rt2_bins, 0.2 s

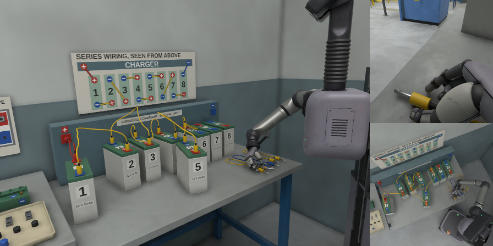R 276 -246 15, -56 44 -70, 63 78 0, 17, tips 13 19 104, 13 61 106, 5 37 62, -8 34 55. Base. Camera 244 927 503, 31 -92 -22, -95 -31 -4

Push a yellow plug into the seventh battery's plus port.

0 128 128 127 128 128 128 198 128 128 128 128 128 128 128 128 128 128 128 128 128 128 128
